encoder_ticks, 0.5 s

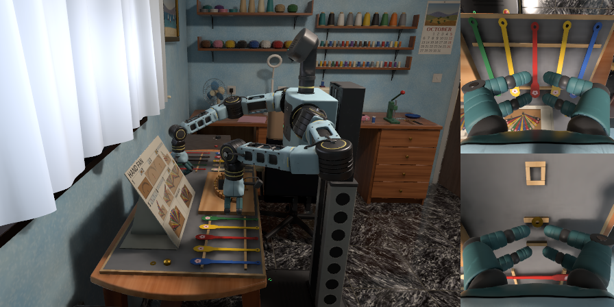R joints 82 14 -106 49 96 -72 35, 593 -129 33, -1 0 -100, 100 0 -1, 17, tips 19 -16 109, 19 16 109, -19 15 109, -19 -15 109. L joints 113 99 -123 132 81 -85 -55, 326 360 114, 0 0 -100, 0 100 0, 14, tips 19 15 109, 19 -15 109, -19 -15 109, -19 15 109. Torso joints 686. Base. Camera 308 1338 662, 3 -95 -32, -100 -3 1
2986,2206,846,2606,3144,1228,2448,17,19,-16,109,19,16,109,-19,15,109,-19,-15,109,3331,3170,651,3555,2964,1085,1427,14,19,15,109,19,-15,109,-19,-15,109,-19,15,109,686,0,0,2048

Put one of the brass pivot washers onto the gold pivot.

2968,2197,846,2584,3139,1240,2437,17,19,-16,109,19,17,109,-19,15,108,-19,-15,108,3331,3170,651,3555,2964,1085,1427,14,19,15,109,19,-16,109,-19,-16,109,-19,16,109,686,0,0,2048
